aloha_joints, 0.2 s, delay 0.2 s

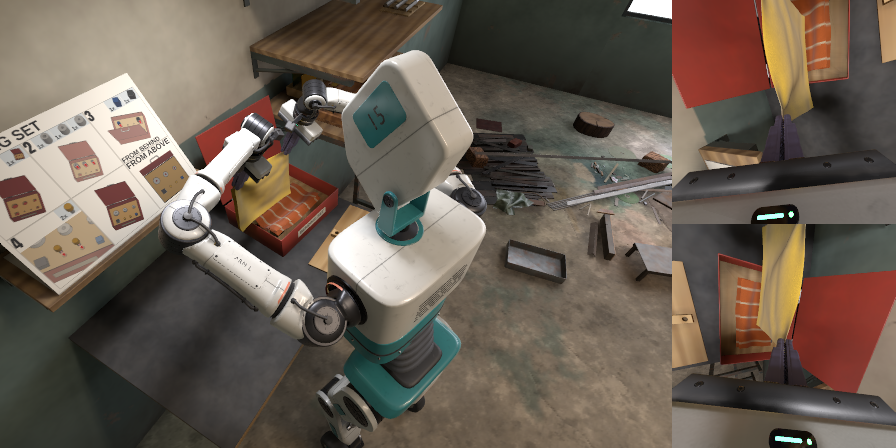R joints 103 25 -78 82 -100 89 -46, 606 -91 316, 45 10 -89, 87 19 46, 2. L joints 121 25 -100 91 -89 87 -14, 562 117 317, 45 10 -89, -87 -18 -46, 3. Torso joints 370. Base. Camera -220 462 1039, 49 -47 -74, -67 -74 3
[2.105, 0.433, -1.738, 1.582, -1.551, 1.521, -0.241, 0.02, 1.803, 0.428, -1.362, 1.424, -1.745, 1.560, -0.796, 0.02, 0.370, 0.000, 0.000, 0.000]

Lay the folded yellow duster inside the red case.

[2.005, 0.162, -1.759, 1.139, -1.626, 1.443, -0.392, 0.04, 1.770, 0.392, -1.372, 1.096, -1.789, 1.429, -1.078, 0.01, 0.370, 0.000, 0.000, 0.000]
